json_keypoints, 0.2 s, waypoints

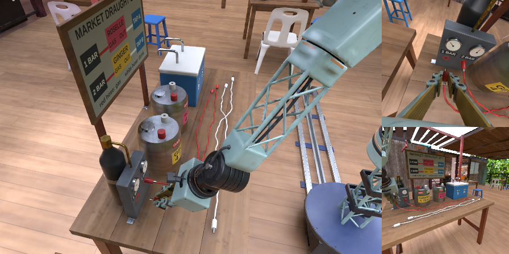R 961 476 112, 57 -14 -81, 0 -99 17, 16. Camera 774 881 851, 16 -72 -68, -98 -22 1
{"arm": {"points": [892.1, 492.1, 208.9, 960.9, 493.4, 109.0, 960.9, 457.7, 115.1]}}

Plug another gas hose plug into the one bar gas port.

{"arm": {"points": [909.8, 495.8, 207.5, 978.5, 489.3, 108.7, 978.5, 469.1, 112.2]}}
